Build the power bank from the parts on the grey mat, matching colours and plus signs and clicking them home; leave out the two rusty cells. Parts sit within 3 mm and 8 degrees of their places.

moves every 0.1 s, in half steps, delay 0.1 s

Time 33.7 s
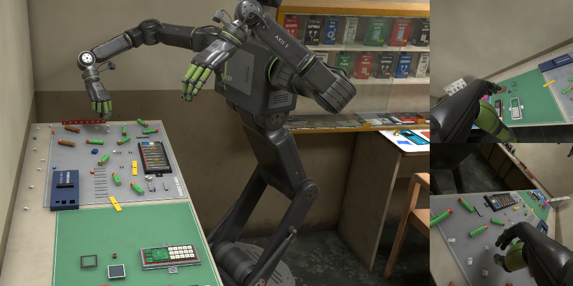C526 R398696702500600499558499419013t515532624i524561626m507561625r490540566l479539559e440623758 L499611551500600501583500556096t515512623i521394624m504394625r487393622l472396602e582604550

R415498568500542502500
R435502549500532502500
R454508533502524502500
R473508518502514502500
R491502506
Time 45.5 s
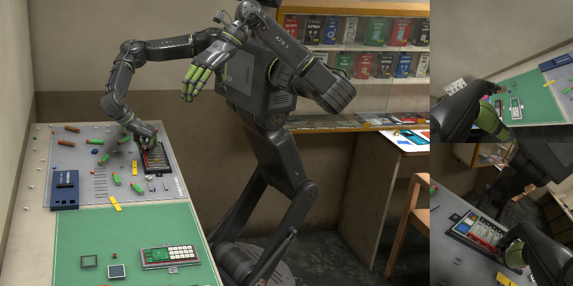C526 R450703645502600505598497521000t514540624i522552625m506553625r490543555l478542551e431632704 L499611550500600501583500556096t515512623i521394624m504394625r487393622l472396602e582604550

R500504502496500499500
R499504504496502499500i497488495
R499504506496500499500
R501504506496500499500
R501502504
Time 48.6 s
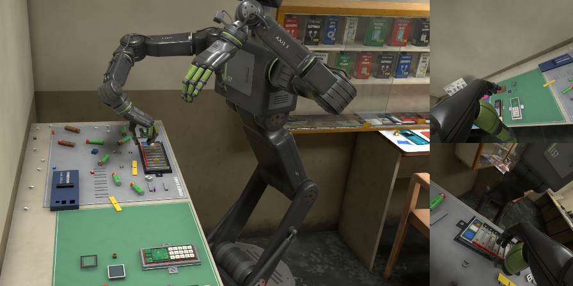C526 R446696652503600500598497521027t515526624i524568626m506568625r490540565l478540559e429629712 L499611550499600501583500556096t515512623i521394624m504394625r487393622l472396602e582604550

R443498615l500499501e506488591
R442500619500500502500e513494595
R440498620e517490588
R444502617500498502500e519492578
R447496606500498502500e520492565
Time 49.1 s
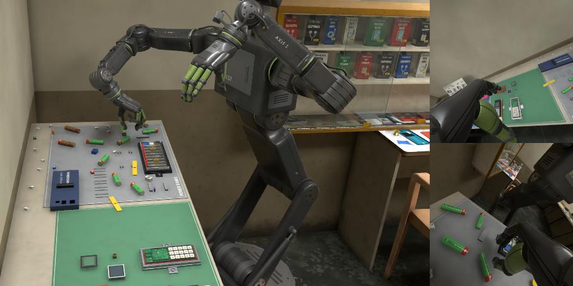C526 R430696683501600500598499522028t515525624i524568626m506568625r490540566l478539560e431625737 L499611551500600501583500556096t515512623i521394624m504394625r487393622l472396602e582604550

R458504589e516498546
R469516564500498502500e513500530
R481520537
R493510516
hold
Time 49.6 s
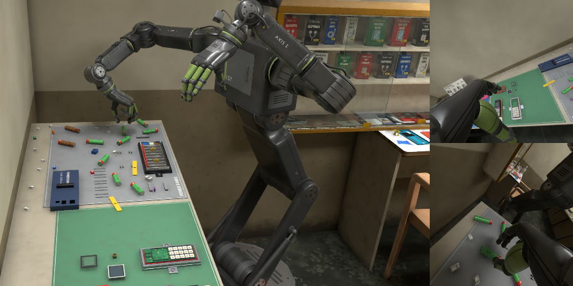C526 R421699701500600499597500524028t515525624i524568626m506568625r490540566l478539560e436624749 L499611551500600501583500556096t515512623i521394624m504394625r487393622l472396602e582604550

hold
R504498499
hold
hold
R503498497
hold
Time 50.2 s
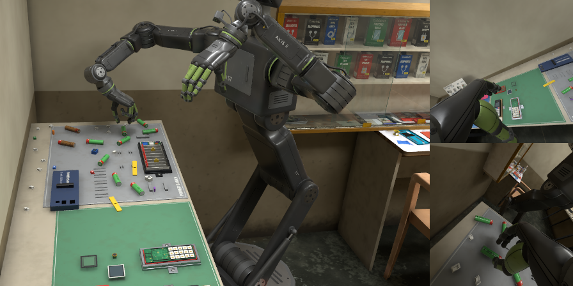C526 R421699701500600500597500524028t515525624i524568626m506568625r490540566l478539560e436625749 L499611551500600501583500556096t515512623i521394624m504394625r487393622l472396602e582604550

hold
hold
R500514502
R500528502502500500500
R502534500
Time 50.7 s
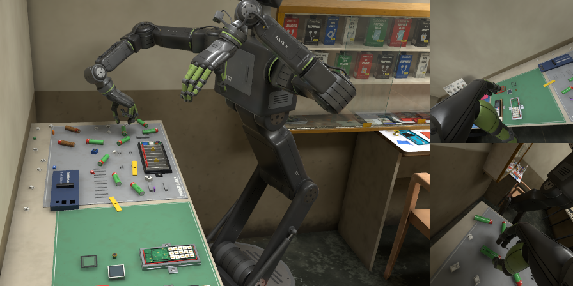C526 R421700701500600500597500523028t515525624i524568626m506568625r490540566l478539560e435625749 L499611551500600501583500556096t515512623i521394624m504394625r487393622l472396602e582604550

R502534500
R502528502
R502518502
R502510502
Rt500505500i500494500m500495500
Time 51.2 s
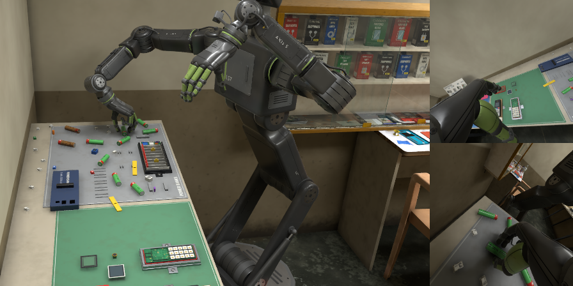C526 R422709701500600501597500524028t515525624i524568626m506568625r490540566l478539560e435629746 L499611551500600501583500556096t515512623i521394624m504394625r487393622l472396602e582604550

hold
R500498500t500505500i500494500m500495500
Rt500504500i500494500m500495500
Rt500504500i500494500m500495500
Rt500499500i500499499m500495500
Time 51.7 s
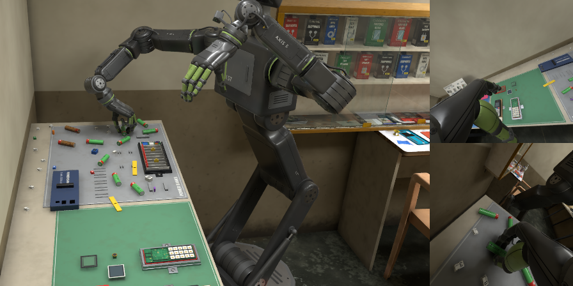C526 R421709701500600501597500524016t515531624i524562626m506562625r490540566l478539560e435629746 L499611551500600501583500556096t515512623i521394624m504394625r487393622l472396602e582604550

Rt500505499i499496499m500498499
Rt501512496i499494497m500496497r500500498l501500498
Rt502519494i499491497m499494496r500500497
Rr500500497l501500497
Ri498491497m499492497r500500497l501500497
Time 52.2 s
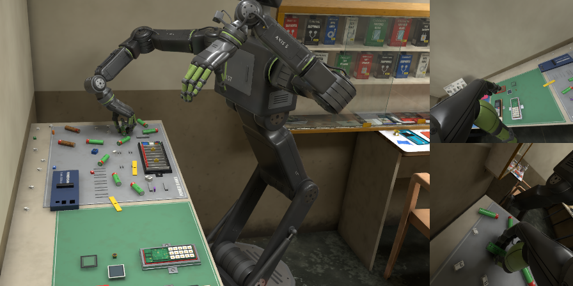C526 R421710701500600501597500523013t515532624i524559625m507560625r490540564l479539558e435629746 L499611551500600501583500556096t515512623i521394624m504394625r487393622l472396602e582604550

Rr500500497
R502498502r500500497l500500498
Rm500493497r500500497l500500498
hold
Rt502517494r500501497l500501498
hold
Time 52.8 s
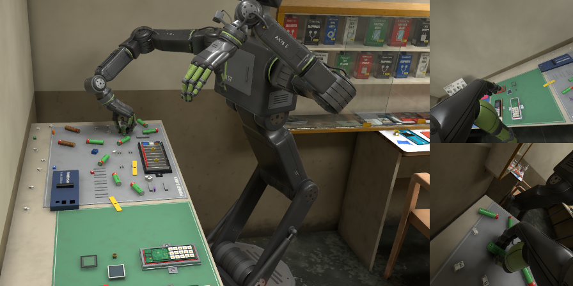C526 R421710701500600501597500524013t515532624i524559625m506560625r491540559l479539554e435629746 L499611551500600501583500556096t515512623i521394624m504394625r487393622l472396602e582604550

hold
Rr499501499l500501499
hold
hold
R502478502r500501499l500501499
R504456499
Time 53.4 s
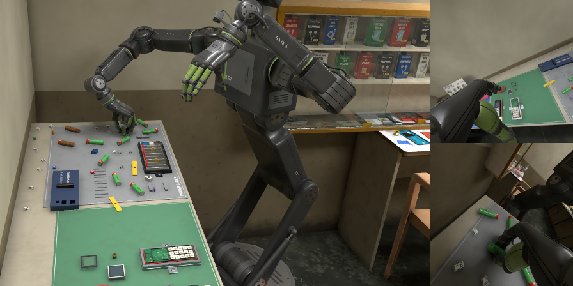C526 R421709701500600501597500524013t515532624i524559625m506560625r490541557l478541552e435629746 L499611551500600501583500556096t515512623i521394624m504394625r487393622l472396602e582604550

R511438483498510502500e500474508
R522434462500524500500
R539456436500540500500
R553484413500554500500
R564498390500568500500e495506485
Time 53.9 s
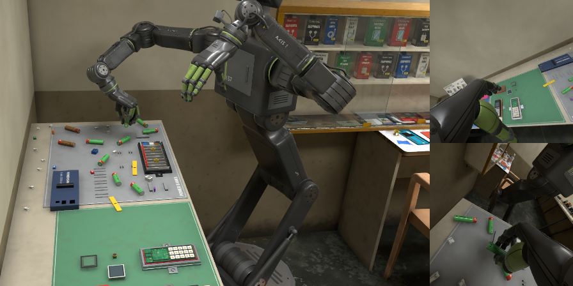C526 R428696690499600501600501501013t515532624i524559625m506560625r490542556l478542551e435624748 L499611551500600501583500556096t515512623i521394624m504394625r487393622l472396602e582604550

R573500375498576500500e491500477
R576500371498580500500
R577500373498580500500
R569496385496574501500e487494460
R562498398496564501500e484476444
